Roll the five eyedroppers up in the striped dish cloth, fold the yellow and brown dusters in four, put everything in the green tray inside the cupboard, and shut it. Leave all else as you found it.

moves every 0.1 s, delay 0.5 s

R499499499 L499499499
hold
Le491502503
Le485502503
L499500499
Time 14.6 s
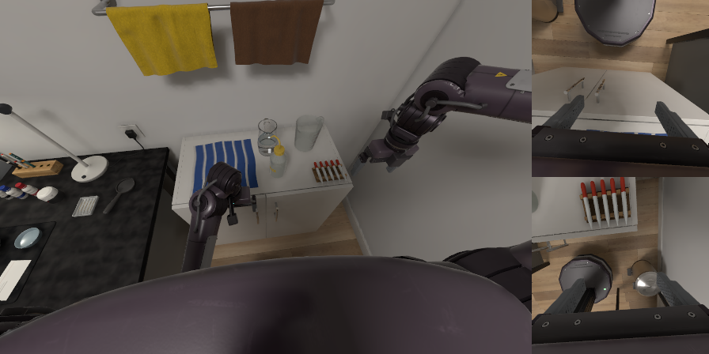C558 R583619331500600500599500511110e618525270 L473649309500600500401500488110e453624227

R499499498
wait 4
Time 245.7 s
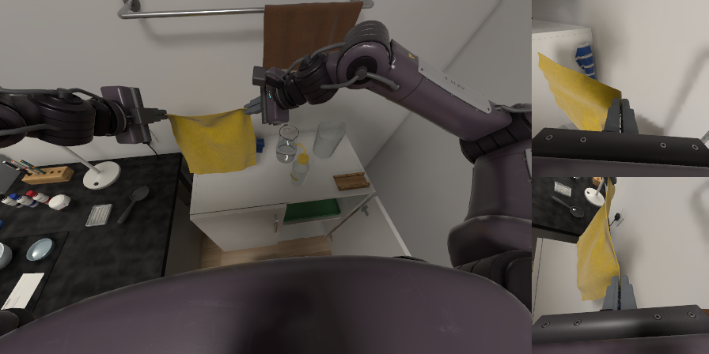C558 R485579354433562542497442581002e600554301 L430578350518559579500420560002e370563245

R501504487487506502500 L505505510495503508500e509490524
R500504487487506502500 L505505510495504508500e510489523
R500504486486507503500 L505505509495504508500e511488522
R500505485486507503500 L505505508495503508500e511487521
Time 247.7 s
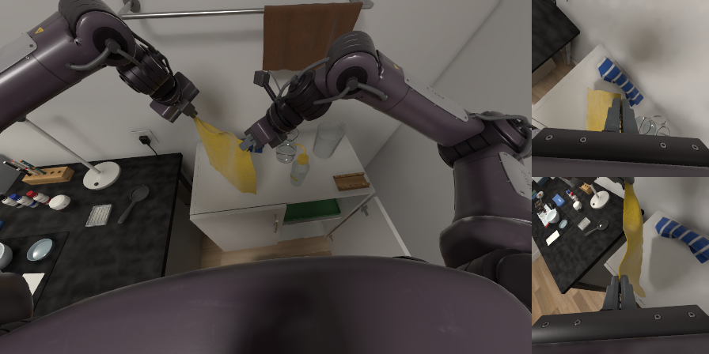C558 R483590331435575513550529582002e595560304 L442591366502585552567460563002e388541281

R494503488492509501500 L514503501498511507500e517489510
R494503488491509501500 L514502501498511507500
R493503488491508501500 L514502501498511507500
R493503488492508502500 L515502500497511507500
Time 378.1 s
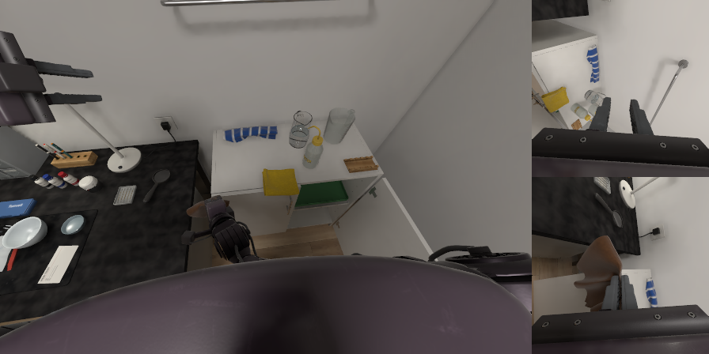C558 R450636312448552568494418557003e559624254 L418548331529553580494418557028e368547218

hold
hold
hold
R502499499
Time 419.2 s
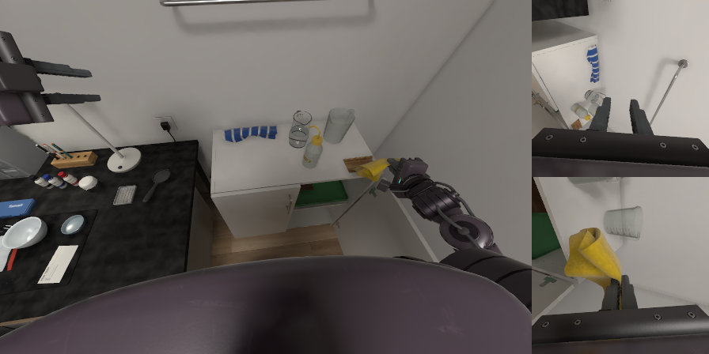C558 R603619342511542590492410543003e602591202 L417547331529553580494418557028e368547218

Re479521500
Re471529502
R500499499e468530505
Re467529508
Re467527511
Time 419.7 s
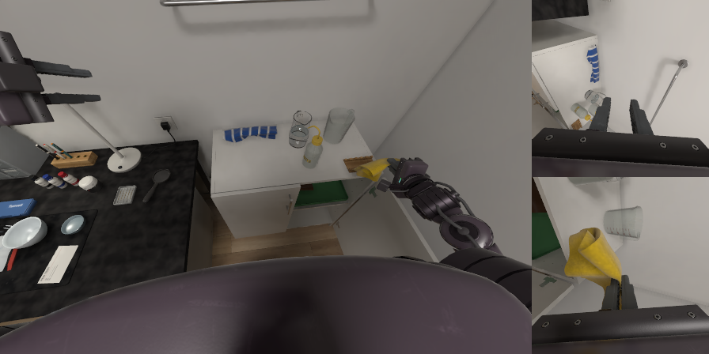C558 R603619342511542590492410543003e602591202 L417547331529553580494418557028e368547218

Re466525513
Re468522514
hold
hold
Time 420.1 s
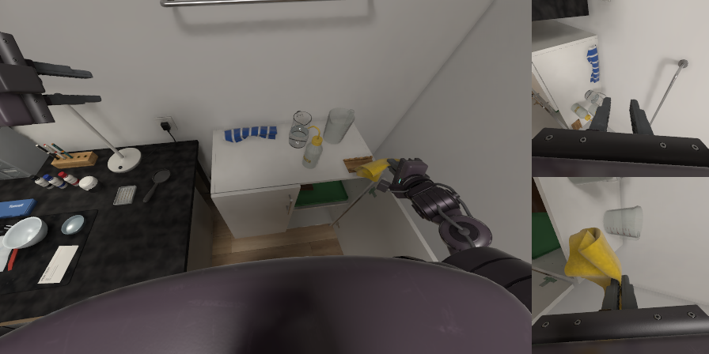C558 R603619342511542590492410543003e590602203 L417548331529553580494418557028e368547218

hold
hold
hold
hold
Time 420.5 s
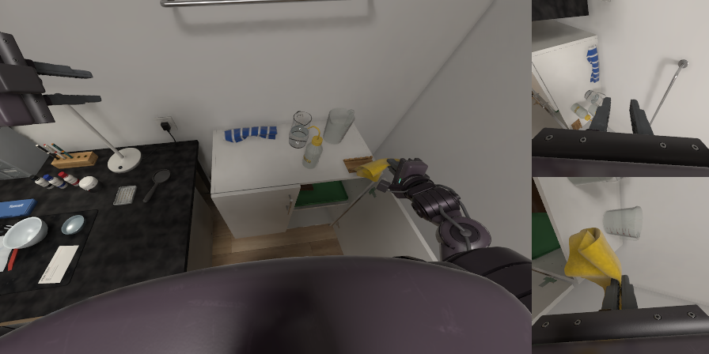C558 R603619342511542590492410543003e575613209 L417548331529553580494418557028e368547217

hold
R500500499 L501500499
R500503499e497506502 L501502499e500504502
R501507499e497509502 L501506499e500508502
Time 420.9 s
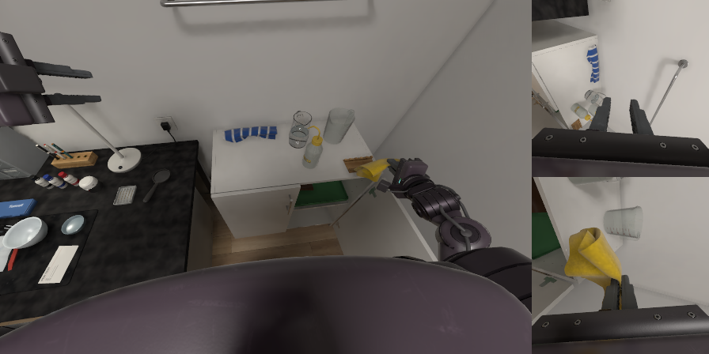C558 R603619342511542590492410543003e574614209 L417548331529553580494418557028e368547217

R501509499e500511501 L500509499e500511501
R500512499e501513500 L500512499e500514501
R500515499e501517500 L501515498e500517501
R501518499e501519500 L501518498e500519501
R501521499e500520500 L501521499e500520499
R501524499e498520500 L500523499e501519497
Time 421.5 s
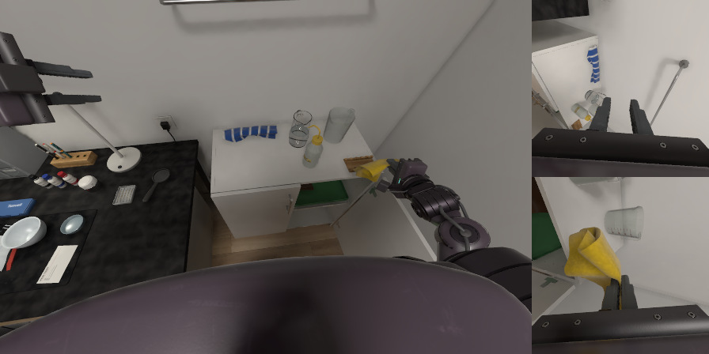C558 R603620342511542590493410543003e574614210 L417548331529553580494418557028e368547218

R500524499e498520499 L500524499e501519497
R500520499e500520500 L501520499e500520500
R501519499e500520500 L501519499e500520501
R501518499e501520501 L501517499e500519501
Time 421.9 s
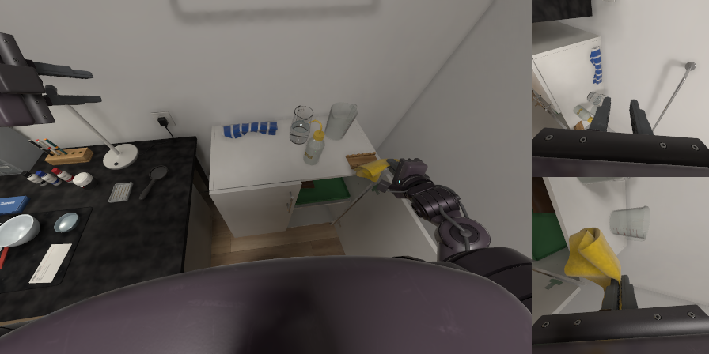C558 R603620342511542590492410543003e574614210 L417548331529553580494418557028e368547218

R500519499e500520500 L501519499e500520500
R500518499e500520500 L501519499e500520501
R501519499e500520500 L500518499e500520501
R501519499e501520500 L500518498e500520501
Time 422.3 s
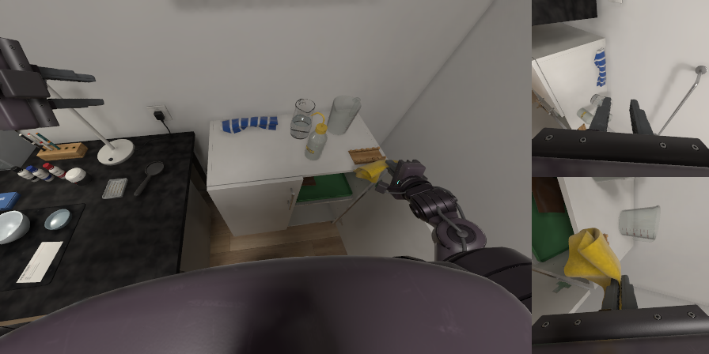C558 R603621342511542590492410543003e573614209 L417549331529553580494418557028e368547217

R500520499e500520500 L501519499e500520500
R500519499e500520500 L501519499e500520501
R501519499e501520500 L501518499e500520501
R501520499e501520500 L500520499e500520500
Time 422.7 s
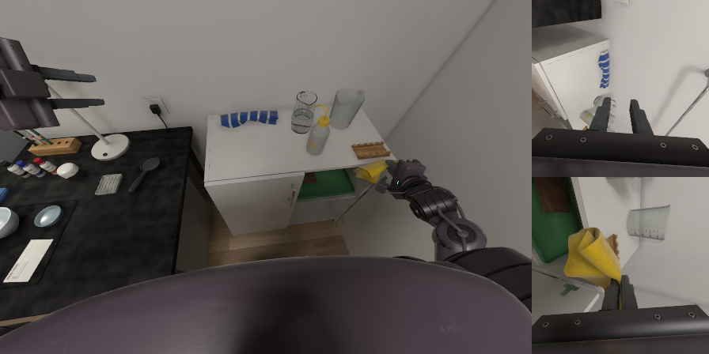C558 R603621342511542590492410543003e573614209 L417549331529553580494418557028e368547216

R501520499e500520500 L500520499e500520500
R500519500e500520500 L501518499e500520501
R500519500e500520500 L501519499e500520501
R500519499e500520500 L501519499e500520500
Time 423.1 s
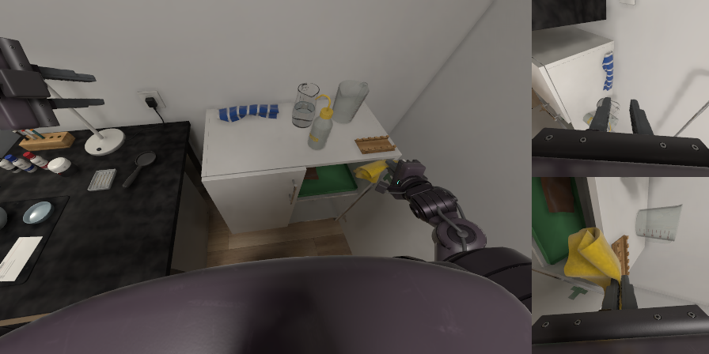C558 R603621342511542590492410543003e573615209 L417549331529553580494418557028e368548217

R501519499e500520500 L500518499e500520500
R501518499e501520500 L500518498e500519501
R500518499e501520500 L501518499e500520501
R500519499e501520500 L501519499e500520501
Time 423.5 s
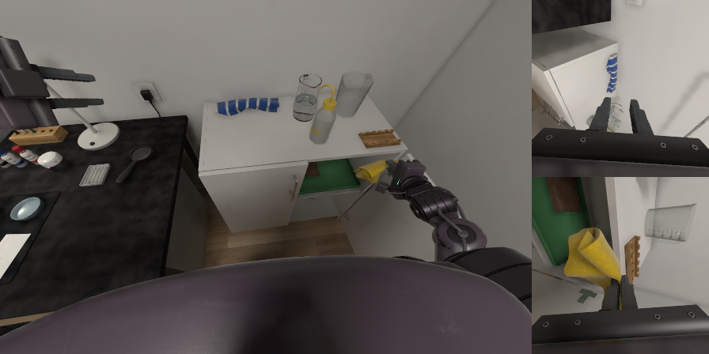C558 R603621342511542590492410543003e573614209 L417549331529553580494418557028e368547217

R501521499e500520500 L501520499e500520500
R501520499e500520500 L500520499e500520500
R500519499e500520500 L500518499e500520501
R500519500e500520500 L501519499e500520501
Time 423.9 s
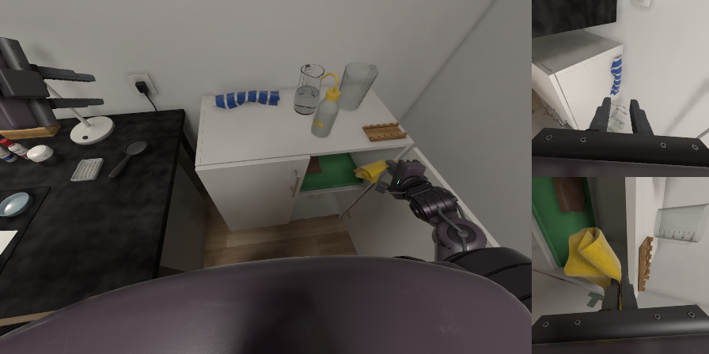C558 R603621342511542590492410543003e573614209 L417549331529553580494418557028e368547217

R500519500e500520500 L501519499e500519501
R501518499e501520500 L501518499e500519501
R501518499e501520500 L500518499e500520501
R500519499e500520500 L500519499e500520501
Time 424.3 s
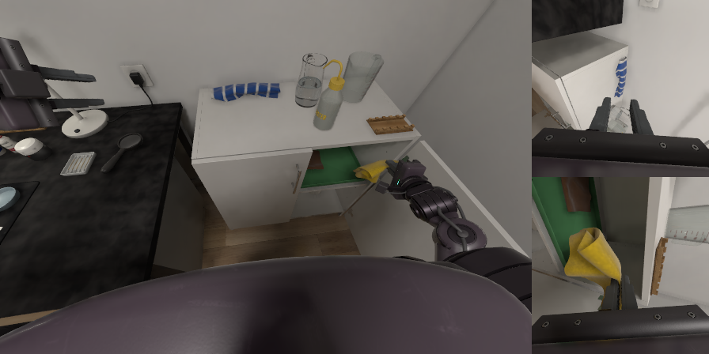C558 R603621342511542590492410543003e573614209 L417549331529553580494418557028e368547217

R500520500e500520500 L500519499e500520500
R500519500e500520500 L501519499e500520501
R501519499e500520500 L501519499e500519500
R501519499e500520500 L501519499e500519500
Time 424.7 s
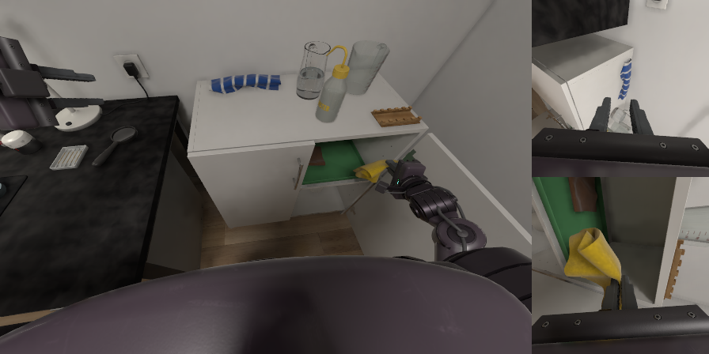C558 R603621342511542590492410543003e573614209 L417549331529553580494418557028e368547217

R500519499e501519500 L500518499e500520501
R500519500e500519500 L500518499e500520501
R500519499e500519500 L501519499e500518500
R500519499e500520500 L501519499e500519500
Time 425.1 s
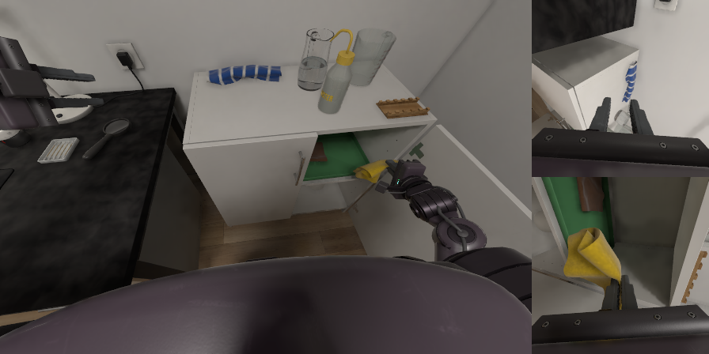C558 R603621342511542590492410543003e573614210 L417549331529553580494418557028e368547217

R501518499e501520500 L500518499e500520502
R501515500e502520501 L500514499e499520503
R500512500e503519501 L501512499e499518505
R500509499e502513500 L501509499e499513503
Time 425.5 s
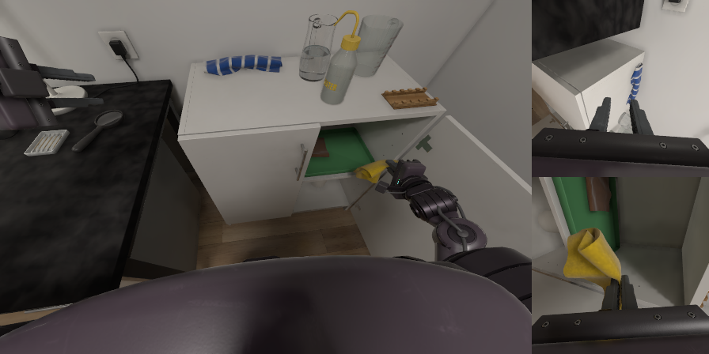C558 R603621342511542590492410543003e573614210 L417549331529553580494418557028e368547217

R500506499e501507500 L500506499e500507501
Re500503500
hold
R501501500
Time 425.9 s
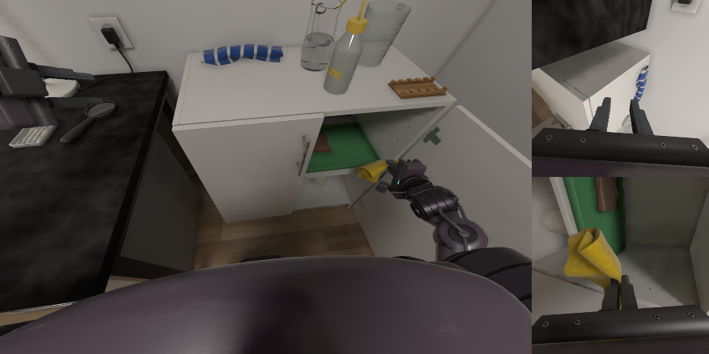C558 R603620342511542590492410543003e573614210 L417549331529553580494418557028e368547217

hold
hold
L501500499
hold
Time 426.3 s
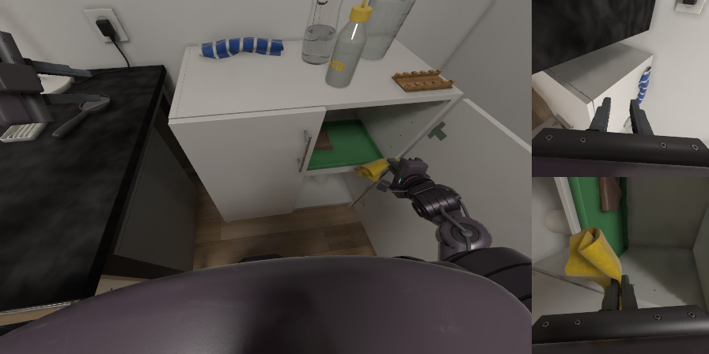C558 R603619342511542590492410543003e574614210 L417547331529553580494418557028e368547218

R500500499
hold
hold
hold
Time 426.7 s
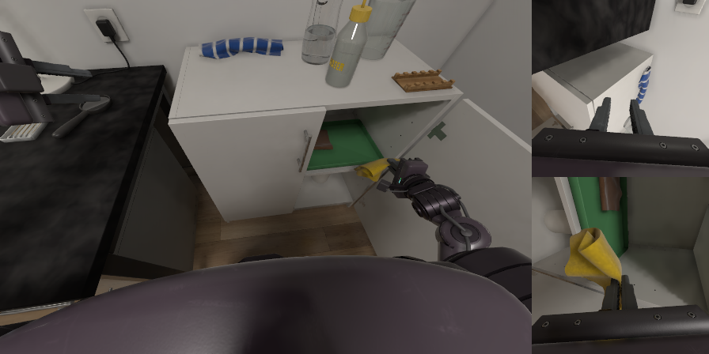C558 R603619342511542590492410543003e574614210 L417547331529553580494418557028e368547218

R500499510501500500500
R499499521502501501500
R499498530502501501500
R499499535503500500500
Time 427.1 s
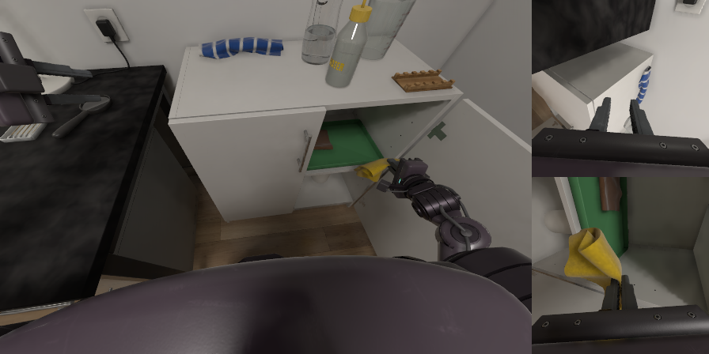C558 R603619342511542590492410543003e574614210 L417548331529553580494418557028e368547218

R499498537503500500500
R499498537503500501500
R499499536503500501500
R499499536
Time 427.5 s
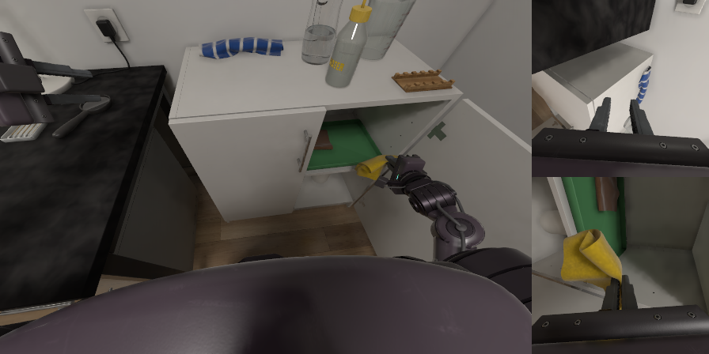C558 R602619346511541590493409542003e575616214 L417548331529553580494418557028e368547218

R498499537501501500500e501503535
R498499537501501500500e500502535
R498500536501500500500e502500534
R499500536e502498533
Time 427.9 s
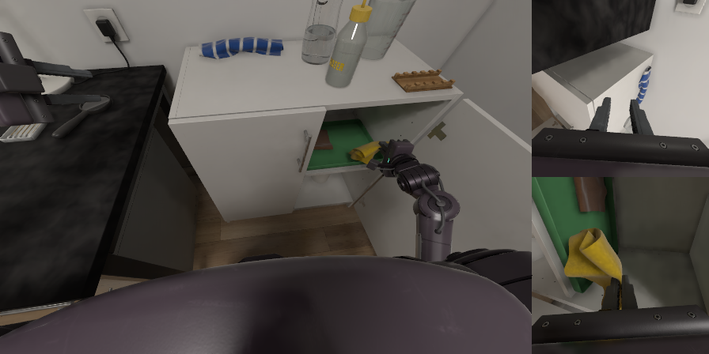C558 R602619365511537592494408538003e579619231 L417548331529553580494418557028e368547218

R499500536501500500500
R498500536
R498500536501500500500
R499500536
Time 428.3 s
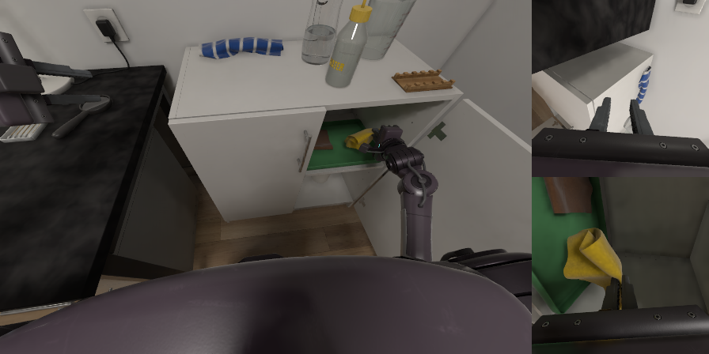C558 R601619380512535593495407536003e580620243 L417548330529553580494418557028e368547218

R499501536501500501500
R498501536e494488535
R498501536e492486536
R497501536
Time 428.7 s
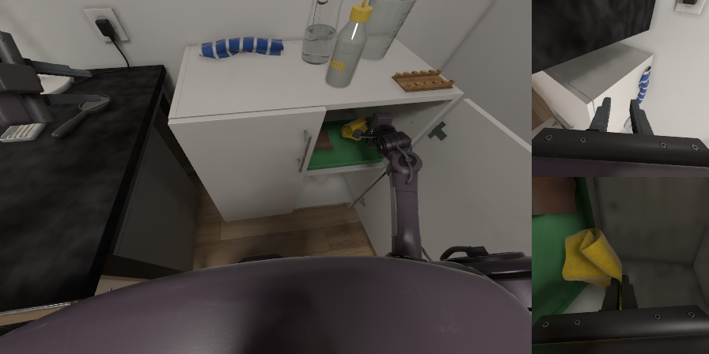C558 R600619396511535593494407535003e581618258 L417547330529553580494418557028e368547217

R498502536499500500500
R498504534
R498506530498500499500
R498508525497500499500
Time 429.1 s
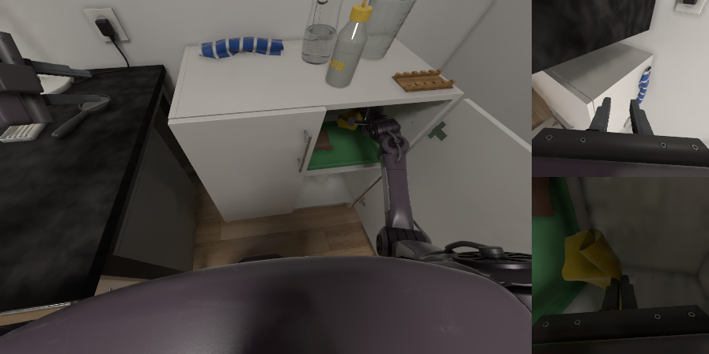C558 R600620413511533594495406534003e580613273 L417547330529553580494418557028e368547217

R498507517496500500500
R498507510497500500500
R499504505
R500501501499500500500
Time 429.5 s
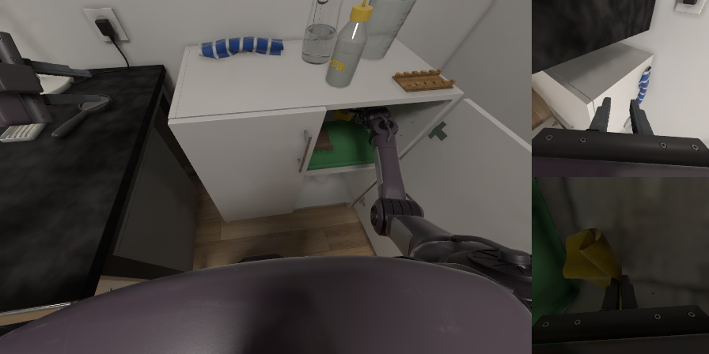C558 R599621429511534593495406535003e578604288 L417547330529553580494418557028e368547217

hold
R500499498
hold
hold
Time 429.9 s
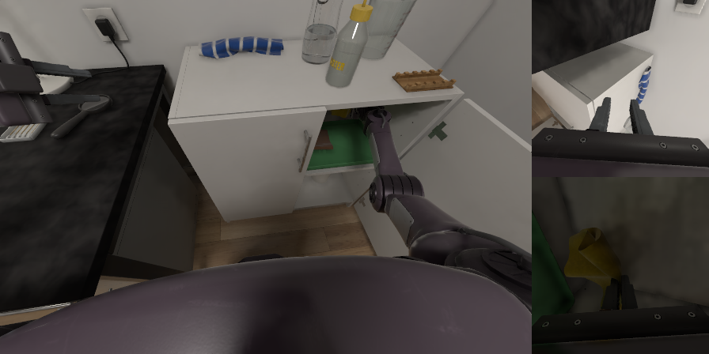C558 R599625437512539592494408539003e576595298 L417547330529553580494418557028e368547217

hold
hold
hold
hold
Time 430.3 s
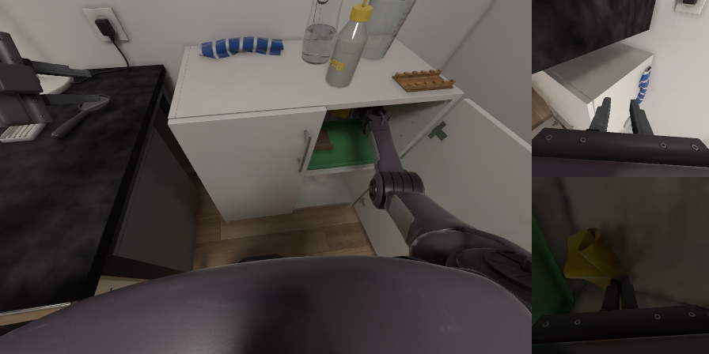C558 R598625438512539591494409540003e575594299 L417547330529553580494418557028e368547217

hold
R500504497499500500500
R501510495497500499500
R501512494495500499500
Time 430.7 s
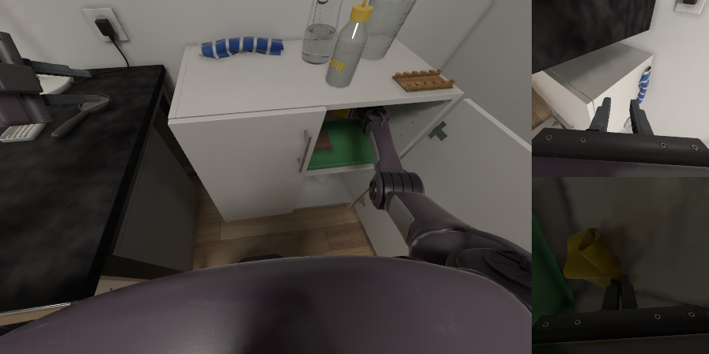C558 R598625438512539591494409540003e575594299 L417547330529553580494418557028e368547217

R501509492495500499500
R501508488496500499500
R501509484496500500500
R502508482496500500500
R502507481496500499500
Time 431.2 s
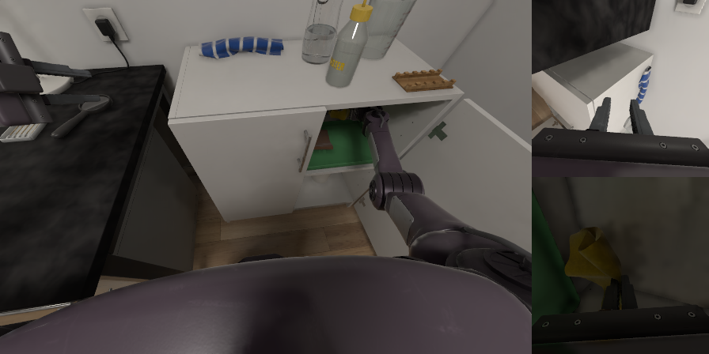C558 R599628437512542590493410543003e575594299 L417547330529553580494418557028e368547217

R502508480496500499500
R502508480496500499500e501512486
R502509480495500499500
R501509480495500500500
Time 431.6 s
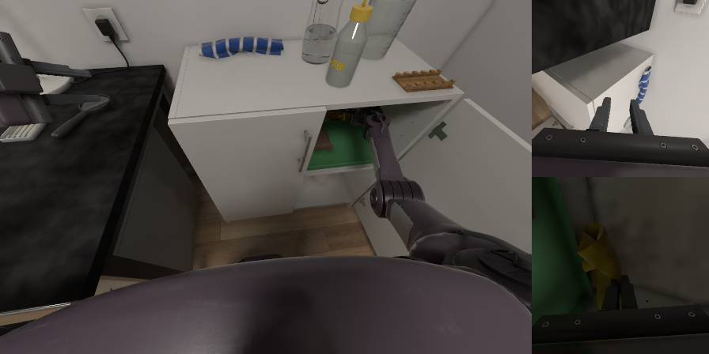C558 R599632431512548587493413549003e577598296 L417547330529553580494418557028e368547217

R502509480495500500500
R502510481494500499500
R502511483494500499500
R501510484494500499500
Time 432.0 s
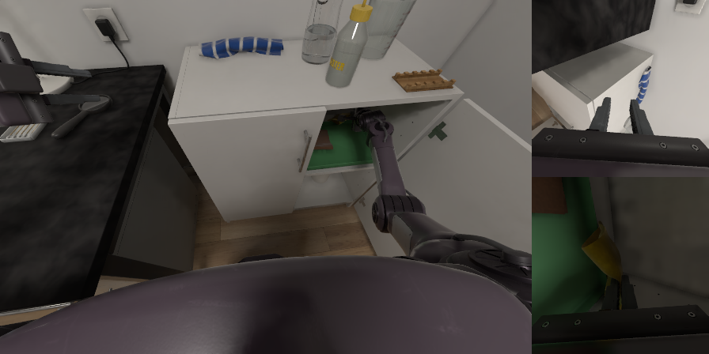C558 R600636423513553584491416554003e578604288 L417547330529553580494418557028e368547217

R501509485494500499500
R502507488495500499500
R501504493
hold
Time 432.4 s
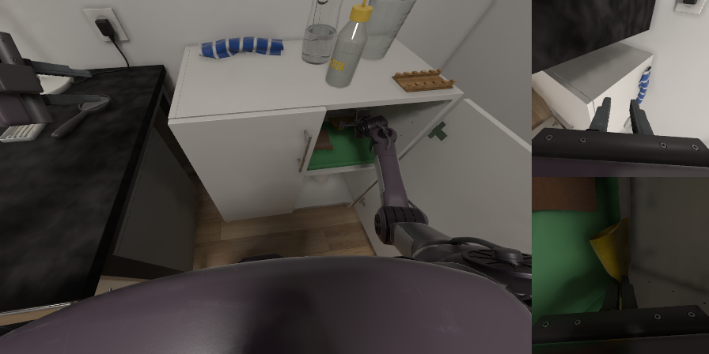C558 R600641415514560579491421561003e580608282 L417547330529553580494418557028e368547217

hold
hold
hold
hold
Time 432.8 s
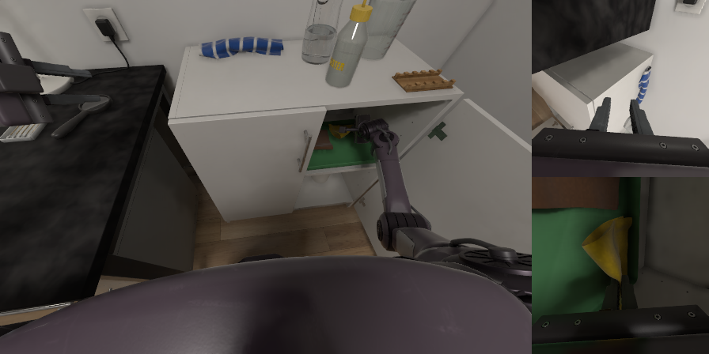C558 R601645409515565574490426567003e581609279 L417547330529553580494418557028e368547217

R500499500
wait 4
R501504495497500500500
R502509490495500499500
R502511489495500499500
R501511490495500499500
R501510491495500499500
R501510492495500499500
